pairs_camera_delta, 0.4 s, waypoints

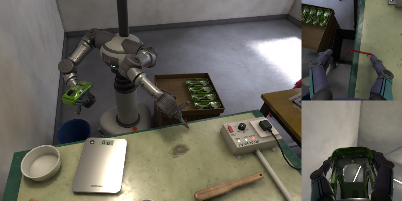R -367 0 949, -19 -1 -98, 96 22 -19, 64, tips 0 -38 96, 8 37 97, -8 38 97. L 144 80 927, 49 41 77, 29 76 -58, 69, tips 0 41 96, 8 -40 97, -8 -40 97. Camera 1491, 3 -71 -70

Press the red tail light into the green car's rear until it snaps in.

R: position x=+0 y=+0 z=+0 rotation rx=+0.2 ry=+0.0 rz=+0.0 grip=-15 thumb thumb_x=+0 thumb_y=+38 thumb_z=-8 index index_x=+0 index_y=-27 index_z=-4 middle middle_x=+0 middle_y=-33 middle_z=-3 | L: position x=+0 y=+7 z=+6 grip=+1 thumb thumb_x=+0 thumb_y=+0 thumb_z=+0 index index_x=+0 index_y=+0 index_z=+0 middle middle_x=+0 middle_y=+0 middle_z=+0
